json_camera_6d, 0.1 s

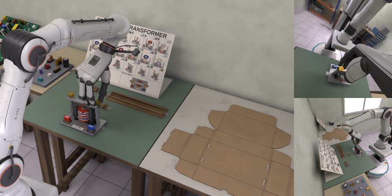R -195 11 1277, -5 81 58, -66 41 -63, 15, tips 20 45 177, 34 82 177, 9 82 178, -15 61 79, -32 60 72. Base. Camera 899, 5 -81 -58
{"arm": {"position": [-0.195, 0.011, 1.277], "rotation": [0.747, 0.415, -0.519, -0.663, 0.408, -0.627], "gripper": 0.015, "thumb": [0.020, 0.045, 0.177], "index": [0.034, 0.082, 0.177], "middle": [0.009, 0.082, 0.178], "ring": [-0.015, 0.061, 0.079], "little": [-0.032, 0.060, 0.072]}, "base": [0.000, 0.000, 0.000]}

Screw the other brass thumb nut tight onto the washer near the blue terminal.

{"arm": {"position": [-0.195, 0.012, 1.277], "rotation": [0.453, 0.543, -0.707, -0.890, 0.223, -0.399], "gripper": 0.001, "thumb": [0.023, 0.066, 0.171], "index": [0.032, 0.073, 0.174], "middle": [0.009, 0.074, 0.175], "ring": [-0.014, 0.061, 0.080], "little": [-0.031, 0.060, 0.073]}, "base": [0.000, 0.000, 0.000]}
